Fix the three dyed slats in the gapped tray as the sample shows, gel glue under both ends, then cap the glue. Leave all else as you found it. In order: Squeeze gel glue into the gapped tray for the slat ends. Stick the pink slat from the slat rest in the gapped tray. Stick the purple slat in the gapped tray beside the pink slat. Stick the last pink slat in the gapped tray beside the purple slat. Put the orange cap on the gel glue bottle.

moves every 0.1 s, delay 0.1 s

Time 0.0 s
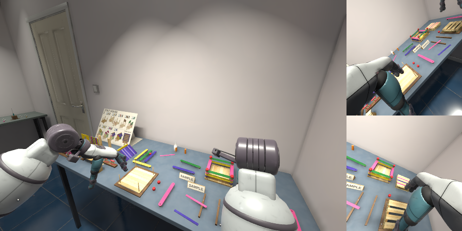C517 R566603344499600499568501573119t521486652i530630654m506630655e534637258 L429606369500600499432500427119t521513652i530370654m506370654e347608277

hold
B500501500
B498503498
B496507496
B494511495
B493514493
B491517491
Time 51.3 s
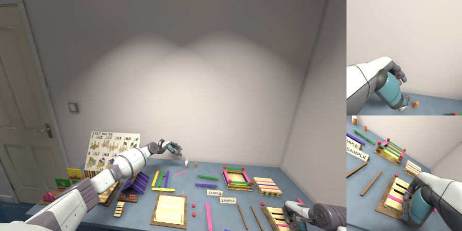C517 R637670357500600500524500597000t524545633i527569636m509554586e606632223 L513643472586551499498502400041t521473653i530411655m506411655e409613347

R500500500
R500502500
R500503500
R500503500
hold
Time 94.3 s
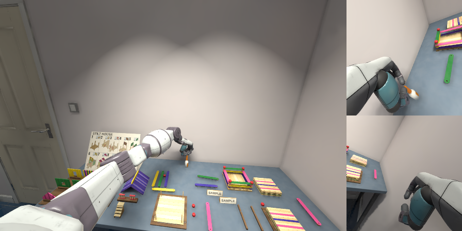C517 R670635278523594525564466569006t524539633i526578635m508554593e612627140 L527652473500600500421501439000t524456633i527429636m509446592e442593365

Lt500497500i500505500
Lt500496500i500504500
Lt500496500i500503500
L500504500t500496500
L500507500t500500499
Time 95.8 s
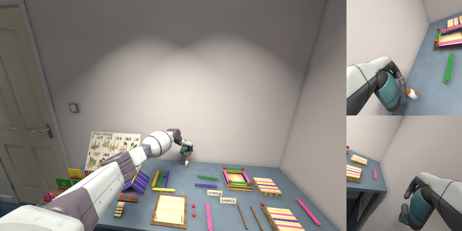C517 R670636278523594525564466569006t524539633i526578635m508554593e612627140 L528654473501600501421501439000t524451631i528436633m509445582e443593366

L499498501
L499493501m500499498
L500493500t501499499i500500499m500500502
Lt500505500i499492500m500500507
Lt500510502i498487501m500499510
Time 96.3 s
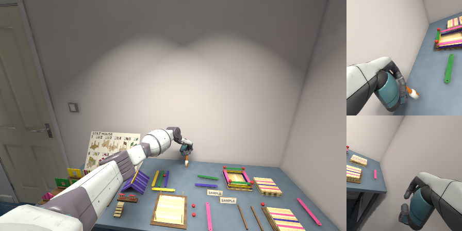C517 R670635278523594525564466569006t524539633i526578635m508554593e612626139 L527651473500600500421501439000t524452632i528435634m509445580e442592365

Lt500510502i498488501m500499509
Lt500506501m500500507
Lt500502499
hold
L500501500
L500507500501500499500
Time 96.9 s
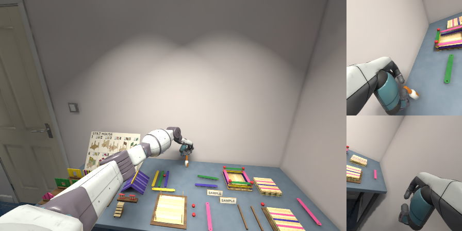C517 R670635278523594525564466569006t524539633i526578635m508554593e612626140 L527651473500600500421501439008t524461633i526422635m509445592e442592365

L500513500502500498500
L500515500502500498500
L500512501502500498500
L500508500
hold
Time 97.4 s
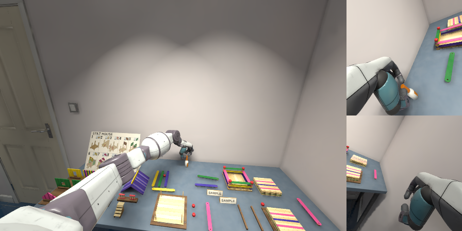C517 R670635278523594525564466569006t524539633i526578635m508554593e612626139 L527657473504600503421505439008t524461633i526422635m509445592e441596364

hold
Lt500497500i500502500
Lt500494500i501505500
hold
Li501505500
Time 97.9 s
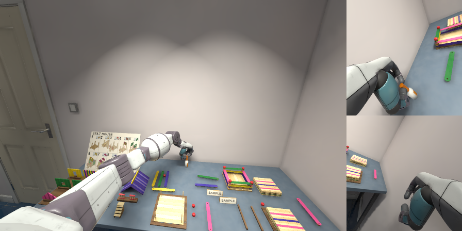C517 R670635278523594525564466569006t524539633i526578635m508554593e612626140 L528658473504600503421505439004t524459633i526424635m509445592e441596364

Lt500502500i500501500
Lt500500499i500502499m500501498
Lt501497497i501504497m500501496
Lt501495498
L500499500t501494498i501505498m500500496
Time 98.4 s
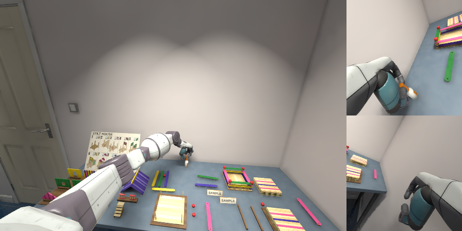C517 R670635278523594525564466569006t524539633i526578635m508554593e612626140 L527658473504600503421505439001t524458632i527427635m509446590e441596364

L500496500m500500496
L500492500t500496499m500500496
L500494500m500500496
Lm500500496
hold
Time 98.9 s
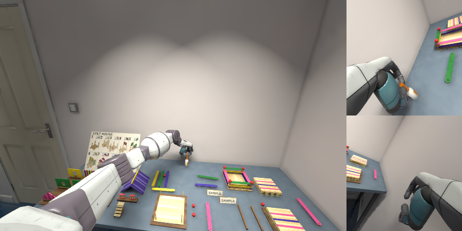C517 R670635278523594525564466569006t524539633i526578635m508554593e612626140 L527655473504600503421505439000t524457632i527427635m509446583e440595364

Lm500500497
hold
Lm500499498
hold
L500502500
L500505500
L500506500
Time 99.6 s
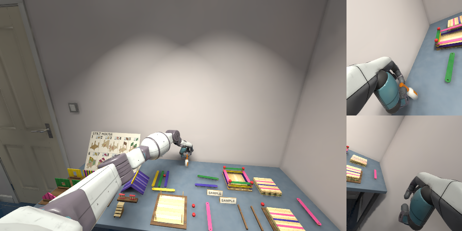C517 R670635278523594525564466569006t524539633i526578635m508554593e612626140 L527656473504600503421505439000t524457632i527427635m509445579e440595364

L500505500
hold
L500501500
hold
hold
Lt501497499i500503499m500499499
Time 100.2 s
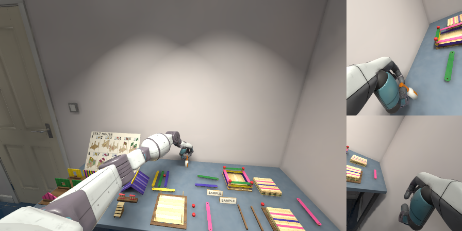C517 R670635278523594525564466569006t524539633i526578635m508554593e612626140 L528658473504600503421505439002t524457633i527426635m509444579e441596364

Lt500499500i500501500m500499500
Lt500501500i500499500m500501500
Lm500501501
Lt500501500
Lt500501500i500499500
Lt500503500i500497500
Lt500507501i499493500m500500504
Lt500505500i499495500m500500507
Lt500503500m500501509
L500498500m500500507
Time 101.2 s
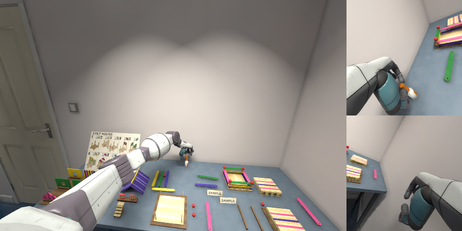C517 R670635278523594525564466569006t524539633i526578635m508554593e612626140 L527658473504600503421505439011t524464633i526420635m509445585e441596364

L500489500m500500506
L499479499
L497473492
L493473483t500502500i499498500
L487472473t500505500i499494500e457490496
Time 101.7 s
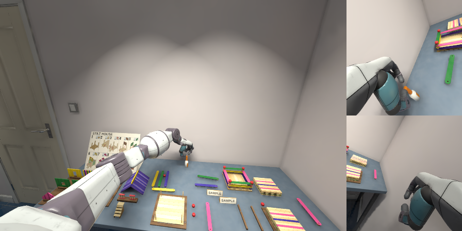C517 R670635278523594525564466569006t524539633i526578635m508554593e612626139 L527649471503600504421505439011t524464633i526420635m509446592e433593364

L482473463t500508501i499491500
L479478457t500510501i499490500
L480483456t499511507i498490506
L484488464t498511511i497490511
L489492474t497511515i497490515
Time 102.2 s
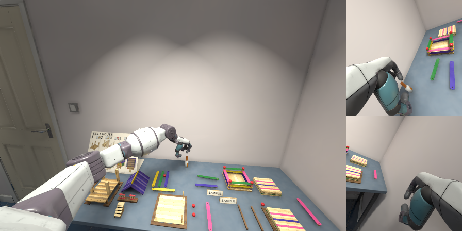C517 R670635278523594525564466569006t524539633i526578635m508554593e612626140 L518638453503600505421505439028t524475635i524407637m509446592e411589360

L495497487t498509513i498491513
L499499496t500509508i500495507
Lt502506504i500496503
Lt503503501
Lt502502500i500498500
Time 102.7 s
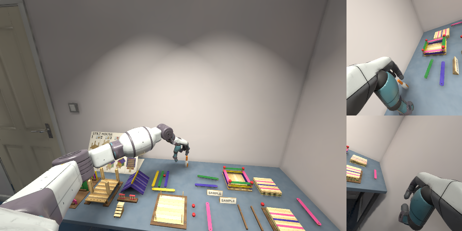C517 R670635278523594525564466569006t524539633i526578635m508554593e612626139 L515636446503600504421505439051t522491653i521394654m509446592e403586357

Lt498501500
hold
Lt498500500
hold
hold
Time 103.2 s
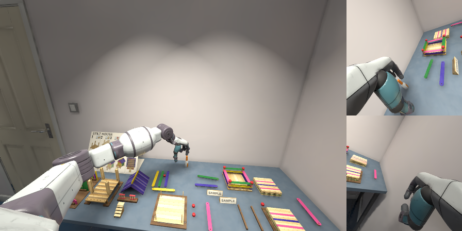C517 R670635278523594525564466569006t524539633i526578635m508554593e612627140 L515636446504600503421505439054t521493653i521392654m509446592e403586358

hold
hold
hold
hold
hold
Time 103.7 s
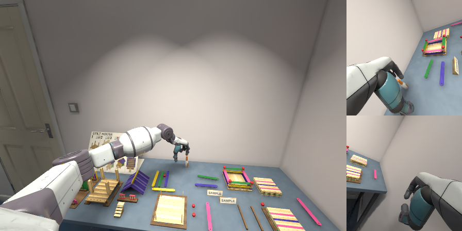C517 R670635278523594525564466569006t524539633i526578635m508554593e612627140 L515636446504600503421505439053t521493653i521392654m509446592e403586358

done
